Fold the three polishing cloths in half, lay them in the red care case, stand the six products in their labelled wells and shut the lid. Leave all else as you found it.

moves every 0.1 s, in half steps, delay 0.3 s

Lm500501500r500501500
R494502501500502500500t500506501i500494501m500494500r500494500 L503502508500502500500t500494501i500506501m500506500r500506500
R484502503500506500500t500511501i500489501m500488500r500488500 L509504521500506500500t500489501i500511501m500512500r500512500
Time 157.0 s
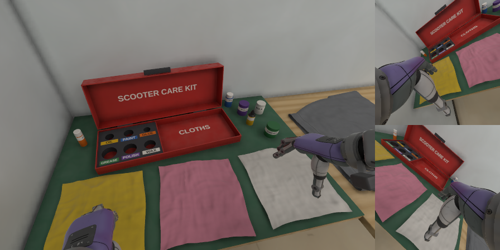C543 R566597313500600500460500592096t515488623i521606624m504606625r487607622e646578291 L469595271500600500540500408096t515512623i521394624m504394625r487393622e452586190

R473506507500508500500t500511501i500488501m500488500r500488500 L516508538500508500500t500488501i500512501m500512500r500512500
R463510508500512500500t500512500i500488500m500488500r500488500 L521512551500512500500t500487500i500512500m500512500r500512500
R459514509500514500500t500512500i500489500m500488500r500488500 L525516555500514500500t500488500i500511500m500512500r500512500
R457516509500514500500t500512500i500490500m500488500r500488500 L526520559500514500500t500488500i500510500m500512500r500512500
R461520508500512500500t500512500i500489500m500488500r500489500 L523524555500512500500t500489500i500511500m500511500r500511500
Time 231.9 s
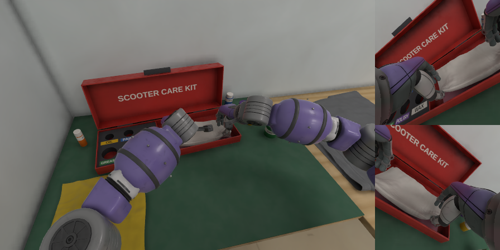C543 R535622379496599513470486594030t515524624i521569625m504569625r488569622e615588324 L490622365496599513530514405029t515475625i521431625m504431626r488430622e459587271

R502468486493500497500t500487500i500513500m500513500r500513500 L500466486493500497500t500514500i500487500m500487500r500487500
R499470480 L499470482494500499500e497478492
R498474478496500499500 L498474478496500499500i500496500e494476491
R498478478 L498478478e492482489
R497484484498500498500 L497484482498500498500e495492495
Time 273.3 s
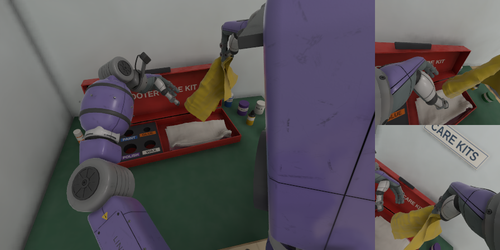C543 R527557385487594532462466586000t511551618i520540621m502559625r487547622e605559366 L490593387576565492507480402077t515499624i521407625m504407625r488407622e461583297

L526508508
L523514502
L522516500
L520518497
L517520495
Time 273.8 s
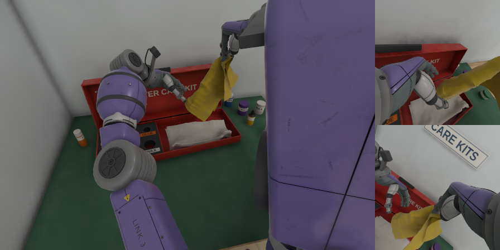C543 R527557385487594532462466586000t511551618i520540621m502559625r487547622e605559366 L497593390574566486503476403077t515499624i521407625m504407625r488407622e470580303

L517522493
L517520493
L515518491e484512488
L511514492
L507510495
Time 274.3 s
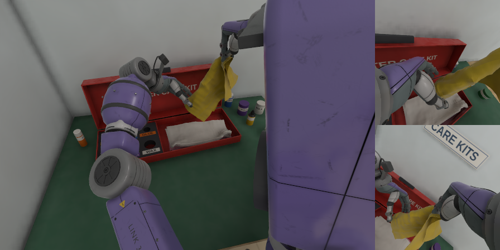C543 R527557385487594532462466586000t511551618i520540621m502559625r487547622e605559366 L502598390574566487504476403077t515499624i521407625m504407625r488407622e467585301

L504506497
L502502500
hold
hold
Lt500495500i500505500m500505500r500504500
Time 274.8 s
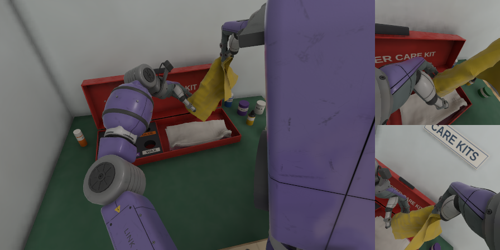C543 R527557385487594532462466586000t511551618i520540621m502559625r487547622e605559366 L505601388574565487504476403077t515499624i521407625m504407625r488407622e464588299

hold
Lt500495500i500505500m500505500
Lt500495500i500505500m500505500r500504500
Li500505500m500505500
Lt500496500i500505500m500505500r500504500
Lt500496500i500505500m500505500r500504500
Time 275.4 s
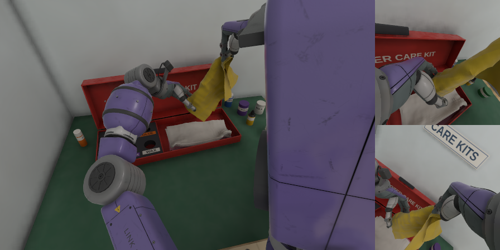C543 R527557385487594532462466586000t511551618i520540621m502559625r487547622e605559366 L505601388574565487504476403066t515494624i521413625m504413625r488411622e464588299

Lt500496500i500505500m500505500r500504500
Lt500496500i500505500m500505500r500504500
Lt500496500i500505500m500505500r500505500
Lt500496500i500505500m500505500r500505500
Lt500496500i500505500m500505500r500505500
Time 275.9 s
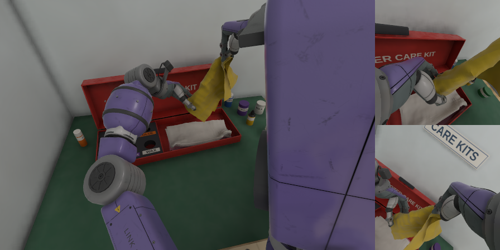C543 R527557385487594532462466586000t511551618i520540621m502559625r487547622e605559366 L505601388574565487504476403053t515488624i521420625m504420625r488417622e464588299

Lt500496500i500505500m500505500r500506499
Lt500496500i500505500m500505500r499506499
Lt500496500i500505500m500505500r499505500
Lt500495500i500505500m500505500r500504500
Lt500495500i500505500m500505500r500505500
